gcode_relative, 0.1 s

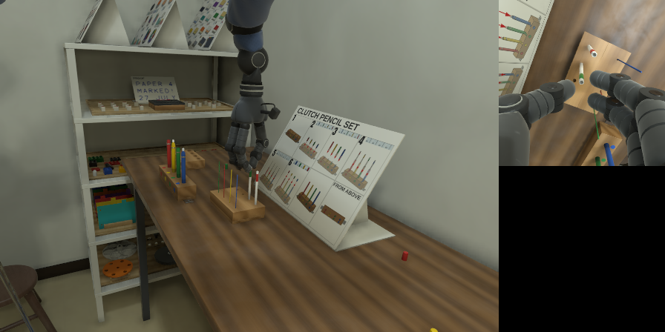R 721 -206 139, -1 -3 -100, -99 -16 1, 16, tips 0 -20 176, 15 19 178, -15 19 178. Base. Camera 178 -846 412, 62 72 -32, 77 -64 5

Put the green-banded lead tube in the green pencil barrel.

G91 G1 X0.3 Y0.5 Z-3.9 A0.0 B0.0 C0.0 S16.1
